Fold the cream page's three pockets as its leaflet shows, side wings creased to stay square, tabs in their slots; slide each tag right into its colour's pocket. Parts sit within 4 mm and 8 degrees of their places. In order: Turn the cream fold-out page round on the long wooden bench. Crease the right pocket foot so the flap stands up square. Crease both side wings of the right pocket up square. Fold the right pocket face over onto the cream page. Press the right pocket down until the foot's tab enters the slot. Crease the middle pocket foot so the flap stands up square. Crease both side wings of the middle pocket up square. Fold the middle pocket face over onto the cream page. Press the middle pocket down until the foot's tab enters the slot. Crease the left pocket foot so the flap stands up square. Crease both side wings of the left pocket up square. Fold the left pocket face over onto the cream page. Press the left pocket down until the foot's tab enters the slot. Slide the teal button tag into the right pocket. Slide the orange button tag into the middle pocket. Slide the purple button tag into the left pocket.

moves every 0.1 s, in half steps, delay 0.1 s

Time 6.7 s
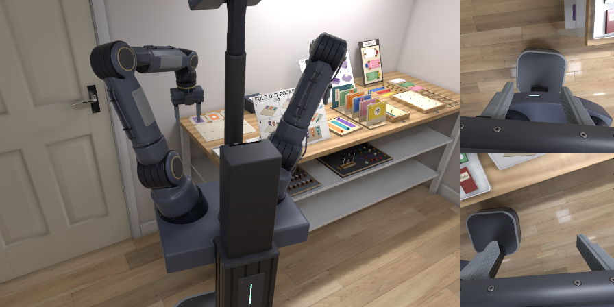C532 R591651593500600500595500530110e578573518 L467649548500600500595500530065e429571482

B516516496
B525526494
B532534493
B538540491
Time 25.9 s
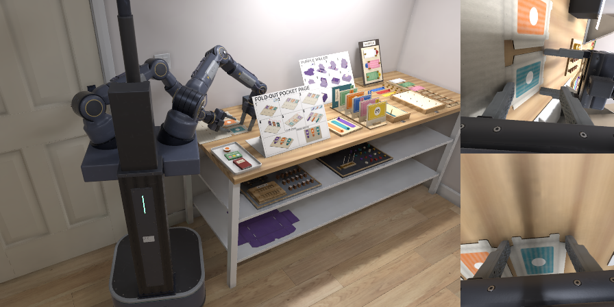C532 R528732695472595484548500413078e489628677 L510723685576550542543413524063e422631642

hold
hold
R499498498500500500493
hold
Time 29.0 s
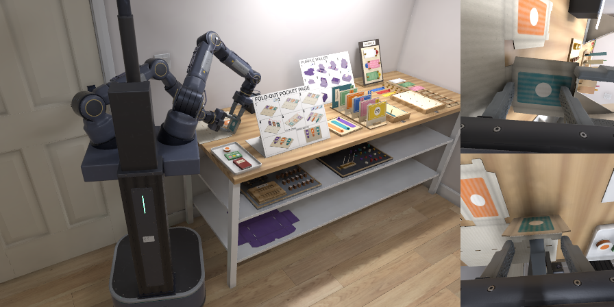C532 R511712686460589479548501412065e480610672 L510723685576549542543413524063e422632642

R498504497499500498518
hold
hold
hold
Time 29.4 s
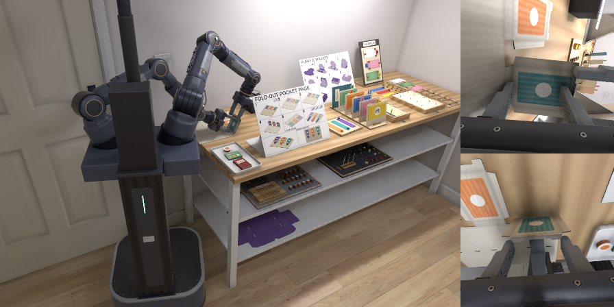C532 R511712686461589479548500412065e480610672 L510723685576549542543413524063e422632642

hold
hold
R517504508
R548512525
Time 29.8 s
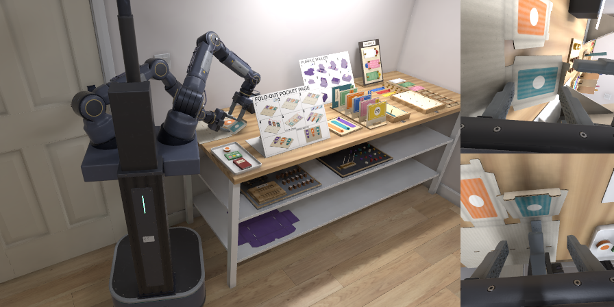C532 R511713685461589478548500412083e479610672 L510723685576549542543413524063e422631642

R569520535504500495500
R571526537510500483500
R552532528511500481500e507530510
R522538512507500488500
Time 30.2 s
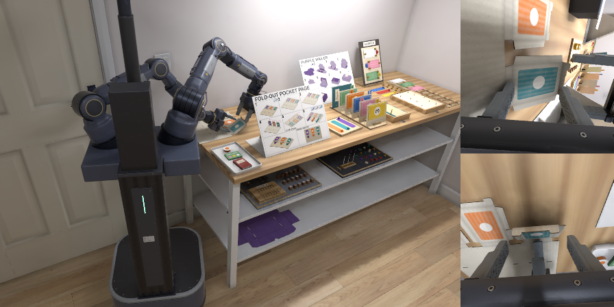C532 R524717692465592481548500412083e487618674 L510723685576550542543413524063e422631642

R492528496499500503500
R470506484493500514500
R458482477491500516500
R453468474495500511500
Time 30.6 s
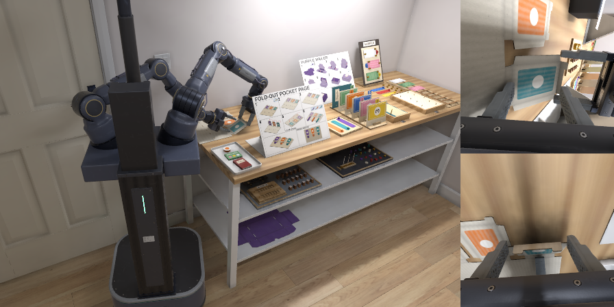C532 R524722693465592481548500412083e488623675 L510723685576550542543413524063e422631642

R458466477 L500508500
R469474482498500501500 L501508502
R477484487 L504510502
R483490490
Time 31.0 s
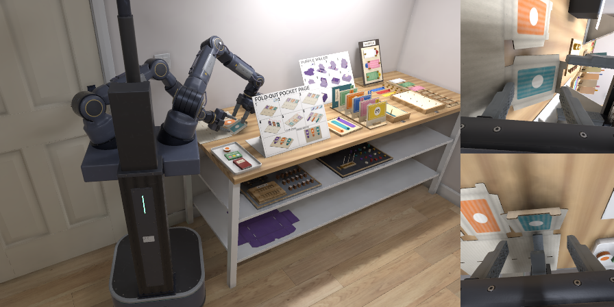C532 R516716688461589479548500412083e483615674 L510723685576550542543413524064e422632642

R486490490 L502512499
R486490490 L502512499
R488492493 L502512499
hold
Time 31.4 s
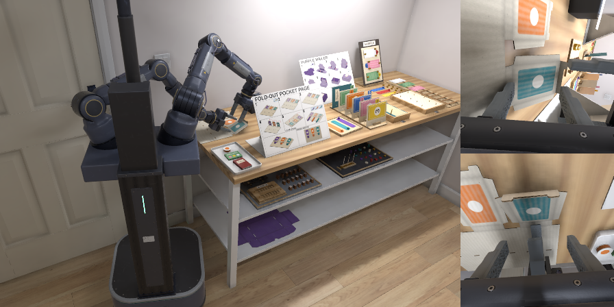C532 R513714686461589478548500412083e481612673 L511723686576550542543413524063e422632642

hold
hold
hold
R499500498500500500480 L497508495
L494506494
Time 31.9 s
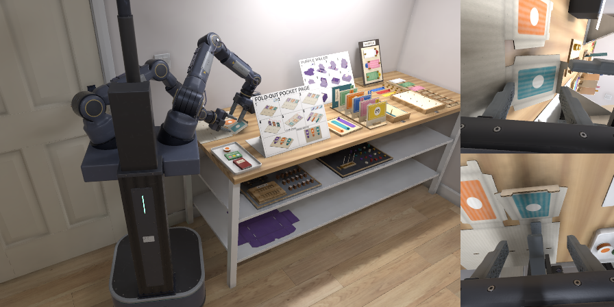C532 R512714686460589478548500412083e481612672 L511723686576550542544413524063e422632642

R499498498 L491508494
hold
hold
hold
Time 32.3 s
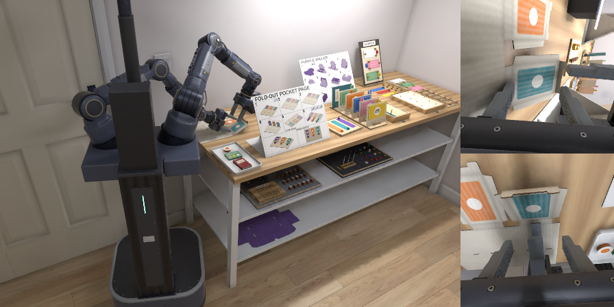C532 R512714686460589478548500412063e481612672 L511723686576549542543413523063e422632642

hold
hold
R499498498500498500520
hold
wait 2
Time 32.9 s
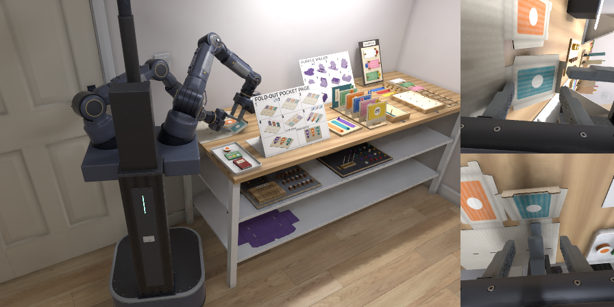C532 R512714686461589478549500413063e481612672 L511723686576549542543413523063e422632642

hold
hold
hold
hold
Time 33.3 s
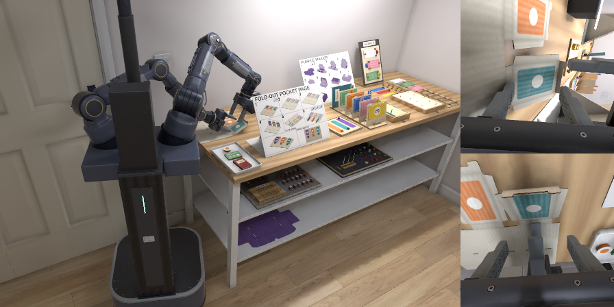C532 R512714686461589478549500413083e481612672 L511723686576548542543413523063e422632642

R518500509500502500500e513520508 L495504496
R557504531e538548513 L496496498
R578512541504502492500e544552512 L499494498
R569520535511500481500 L502496499
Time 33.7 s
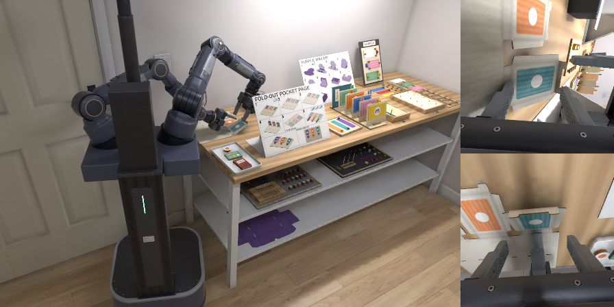C532 R521715691461589478548500412083e484616674 L511723686576550542543413524065e422632642

R554528526515500476500 L502500499
R541536521513500477500 L499508498
R525542512509500484500 L499510498
R503544501502500496500 L499510498
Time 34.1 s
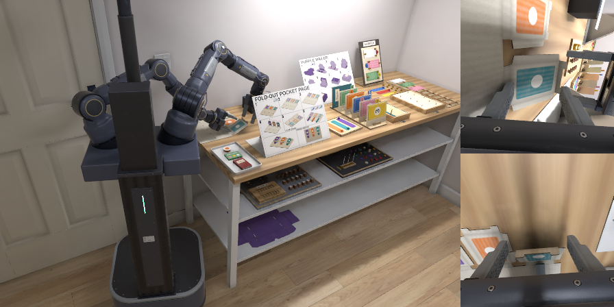C532 R531722697475596486548500412083e487621675 L511723686576550542544413524064e422632642

R484530491497500507500
R474508486493500512500
R469482482493500514500
R468464481491500516500
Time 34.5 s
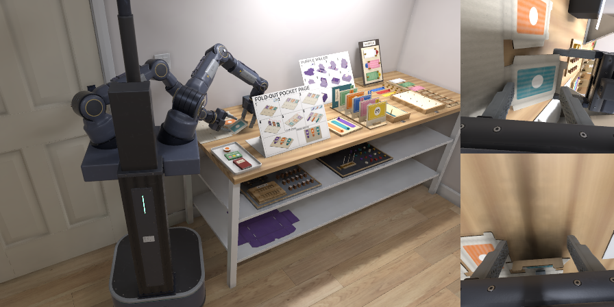C532 R528727695470594484548500412083e489625676 L511723686576550542544413524063e422632642

R462454480491500516500e489480495 L499508498
R454454475494500513500e479470495
R454462475497500509500 L500508500
R465474480 L503508501
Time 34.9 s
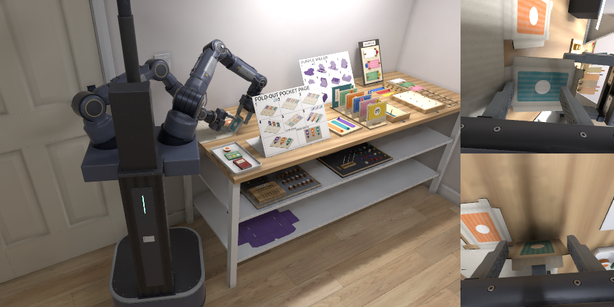C532 R520718690461590479548501412083e486620675 L511723686576550542544413524064e422632642

R474486486 L504510502
R481488489 L504510502
R478488488 L506512501
R478488488 L507512503
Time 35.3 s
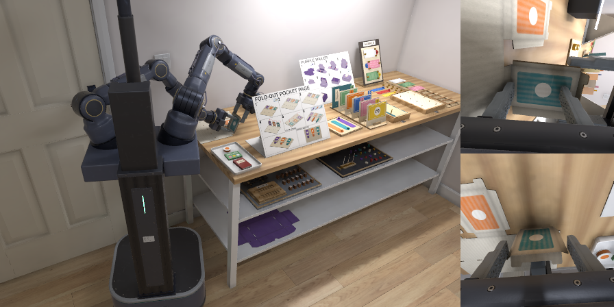C532 R516715688461590479547500412084e483615673 L511723686576549542543413524063e422633642

R486494493
R492496496
L502512499
hold
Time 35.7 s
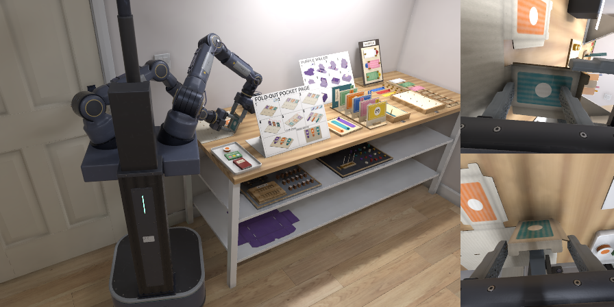C532 R513714687460589479548500412084e481613673 L512723686576549542543413524063e422633642

hold
R499500498500500500490 L498510497
R499500498500500500490 L494508494
R501498497500500500479 Le501500497
L494508494
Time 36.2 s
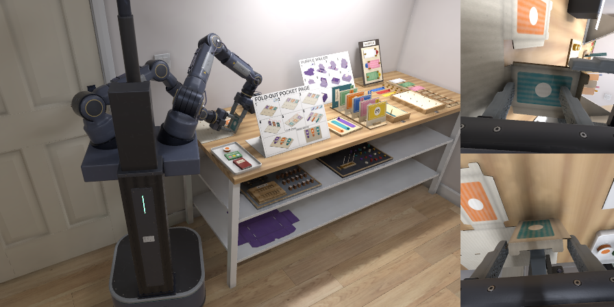C532 R513714687460589479548500412083e481613673 L512723686576549542543413524063e422633642

hold
hold
hold
hold
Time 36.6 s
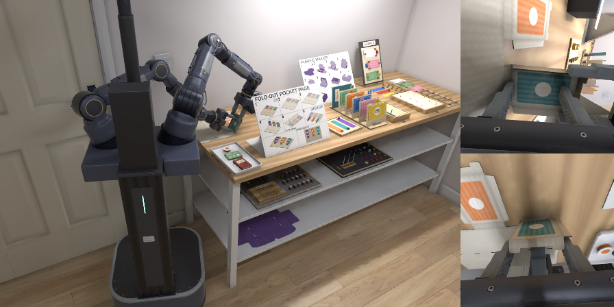C532 R513714687460589479548500412065e481613673 L512723686576549542543413523063e422633642

R501500497500500500524
hold
hold
hold
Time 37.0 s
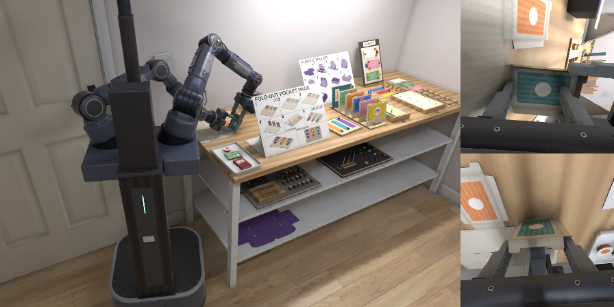C532 R513714687460589478548500412078e482613673 L512723686576549542543413523063e422633642

R499498498
hold
hold
R503496501 L493502497
R511496505 L492494496
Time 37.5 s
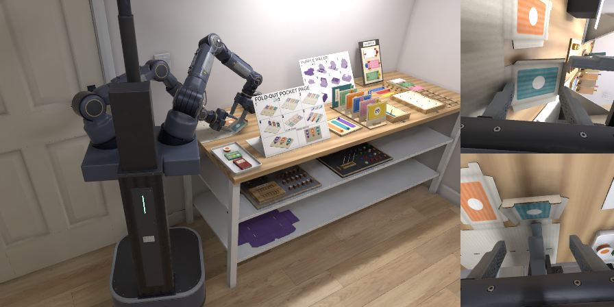C532 R514714687460589478548500412089e482613673 L512723686576549542543413523063e422633642

R522506512 L500484500
R533524517 L513474506
R534538515 L524480510
R528546513 L527492511
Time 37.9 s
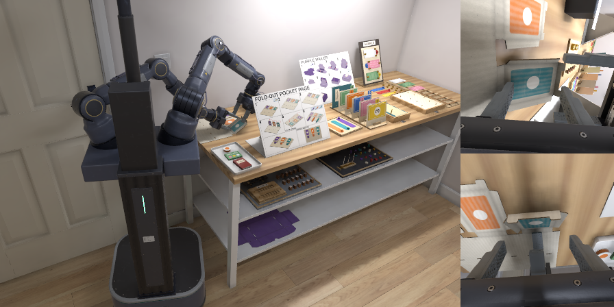C532 R518716690460589478548500412089e485617674 L513720687576550542544413524065e422631641

R514544507 L520508508
R506538501 L511518505
R501530497 L503518501
R499524498e500524507 L499516498
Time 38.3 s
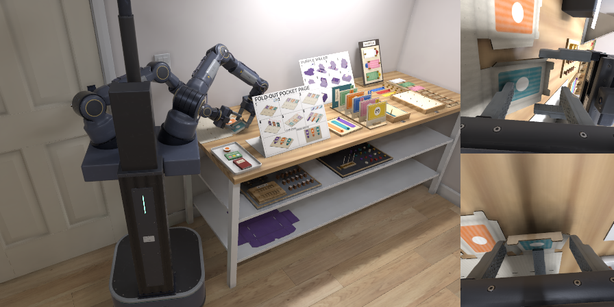C532 R522726692460589478548500412089e490626676 L517722689576550542544413524065e423635641

R499516498 L499510498
hold
R499500498
hold
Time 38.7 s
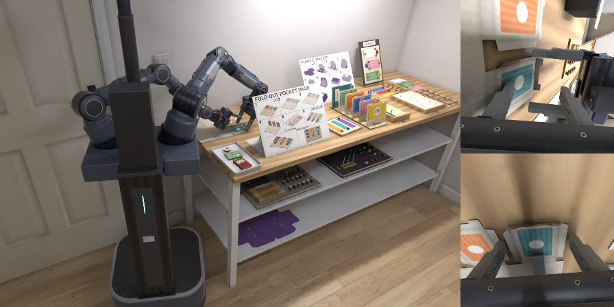C532 R522730692460589478548500412089e490629677 L517723689576550542544413524064e424637642

R499498498500500500460
R499498498500500500460
R499498498500500500460
hold
R498498497499500498460
hold
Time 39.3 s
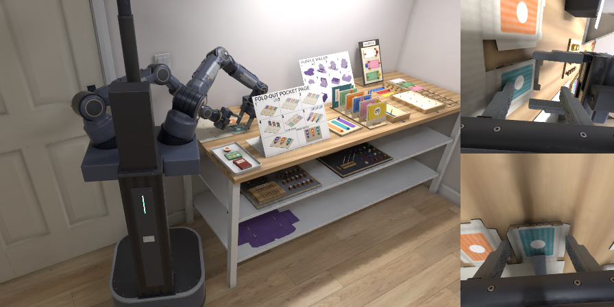C532 R522729692460589479548501412071e490629677 L517723689576550542544413524064e424637642

R500500493
hold
hold
R499502496
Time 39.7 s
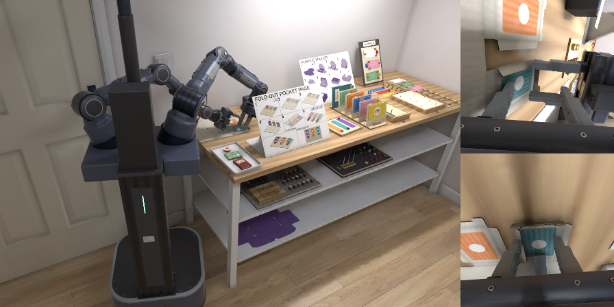C532 R522730692460589479548500412046e490629677 L518723689576550542543413524064e424637642

R501508497
R499510498
R499510498
hold
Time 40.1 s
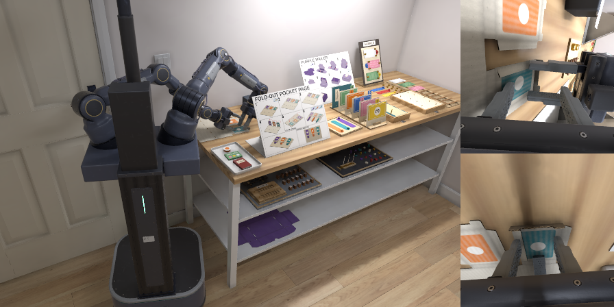C532 R522731692460589478548500412045e490630677 L518723689576550542543413524064e424637642

hold
R497496499
R497482499
R501462502502500499500 L497500499
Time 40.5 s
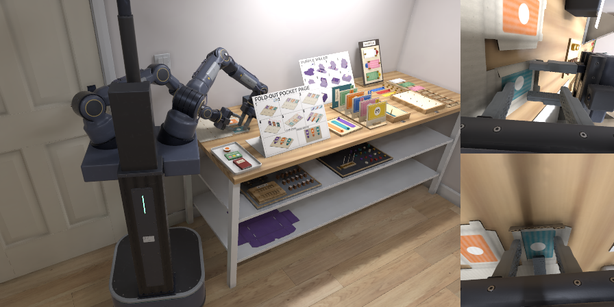C532 R522730692460589478548500412046e490630677 L518723689576550542543413524064e424637642

R506448501502500496500 L497492499
R504458499 L497490499
R499480498 L497492499
hold
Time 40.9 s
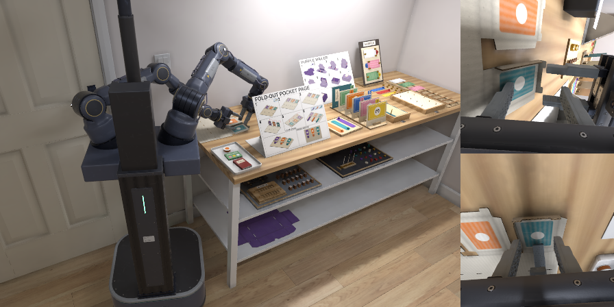C532 R523722692461590479548500412046e489624675 L518722689576550542544413524065e423636642

hold
R499498498
hold
hold
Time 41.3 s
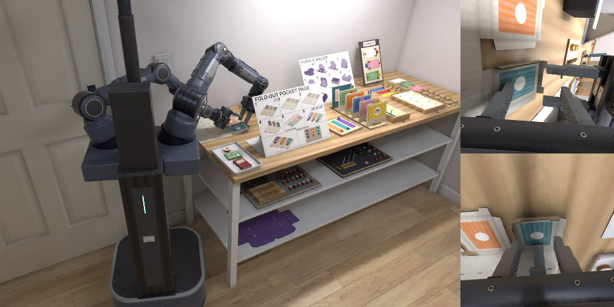C532 R523722692461590479548500412046e489623675 L518722690576550542544413524065e423636642

R498498497500500500540
R498498497500500500540
R499498498500500500540
R499498498500500500540
hold
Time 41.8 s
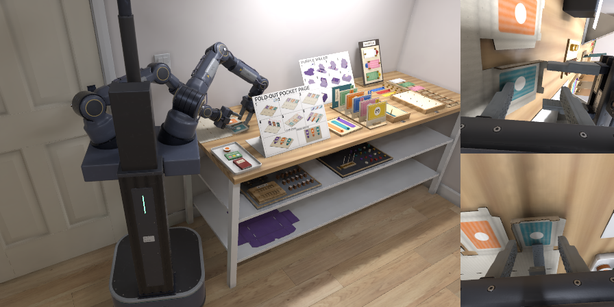C532 R523722692461590479548500412065e489623675 L518722690576550542544413524065e423636642

hold
R498500497
R496512493504500502500 L498502497
R496524491506500506500 L498508497
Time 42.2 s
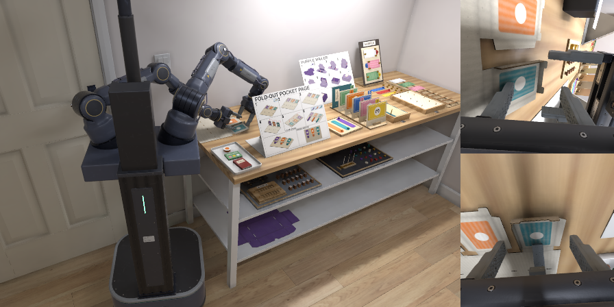C532 R523722692461590479548500412090e489624675 L518722690576550542544413524065e423636642

R499530491507500507500 L499510498
R498526497508500504500 L499508498
R499520498 L499508498
R497514499503500501500
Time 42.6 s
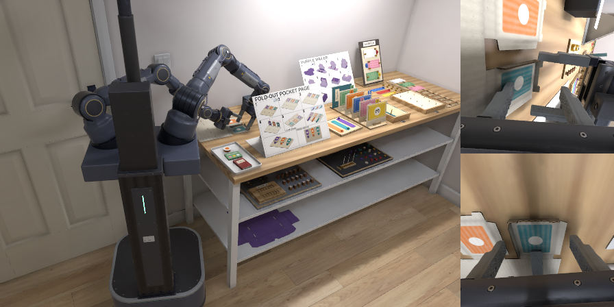C532 R523728691458589483548506412090e492626675 L518723689576550542544413524064e424637642

R497508502
R497502502
R497498502
R497496502
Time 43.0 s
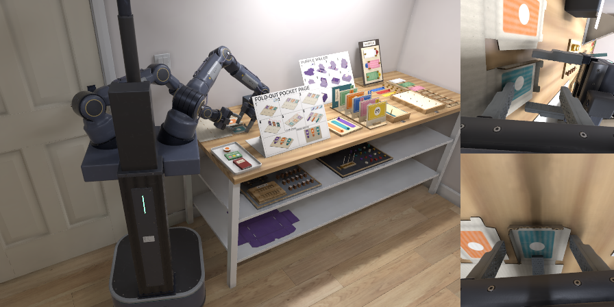C532 R522731692457589484548507412090e493628675 L518723689576550542544413524064e424637642

R495494503
R495492503
R493492504498500501500
R494492506496500498500 L498508497
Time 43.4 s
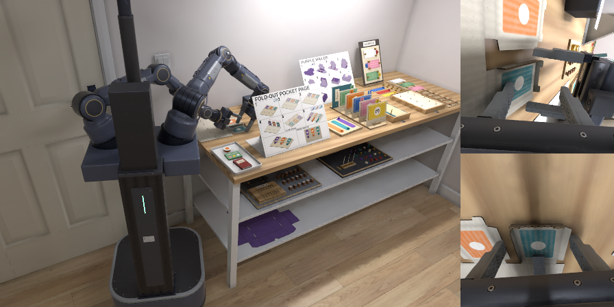C532 R522730692458589484548507412091e493628675 L518723690576550542544413524064e424637642

R491494508492500496500e483512511
R491496511491500494500e482514512
Re487512509
hold
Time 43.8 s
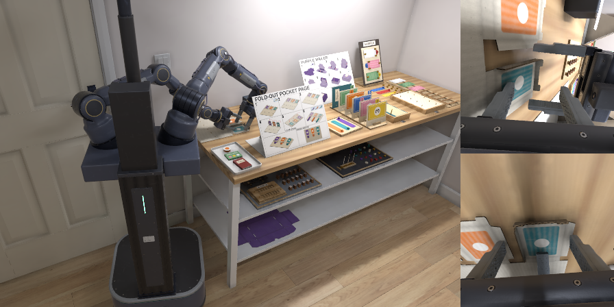C532 R521729694460589479548501412090e489629677 L518723690576549542543413524063e424638642

hold
R506494491500502500500
R510490483
R509492482
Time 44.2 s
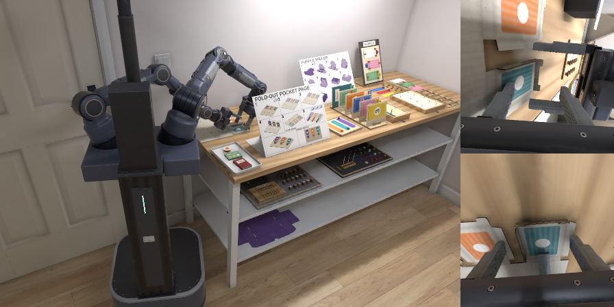C532 R522729694460589479548500412090e489629677 L518723690576549542543413524063e424638642

R506500487
R502508492
R499514496
R499514498
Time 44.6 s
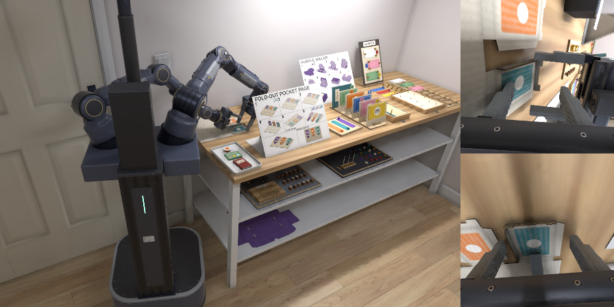C532 R523729691460589479547500412090e490629677 L518723690576549542543413524063e424638642

R499512498
hold
hold
R499502498500500500496
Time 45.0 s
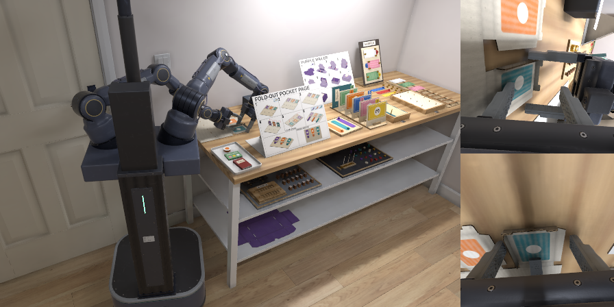C532 R523731691460589479547500412090e491631677 L518723690576549543543413524063e424638642

hold
hold
hold
R499502498500500500496
hold
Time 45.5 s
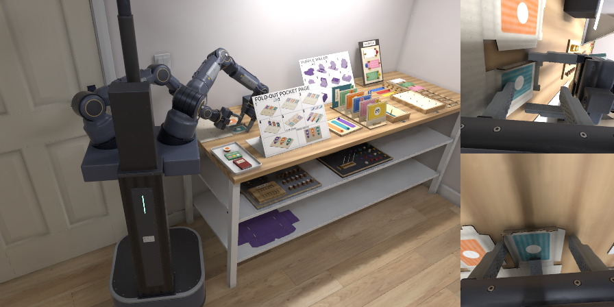C532 R523731691460589479547500412086e491631677 L518723690576549543543413524063e424638642

R498502497500500500496
hold
R497502499500500500496
hold
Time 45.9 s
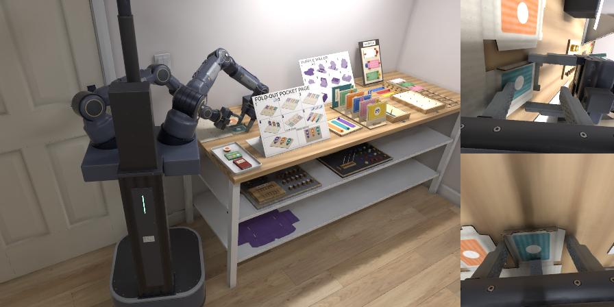C532 R523731691460589478547500412080e491631677 L518723690576549542543413524063e424638642

R498502497502500499496
hold
R498502497500500500500
hold
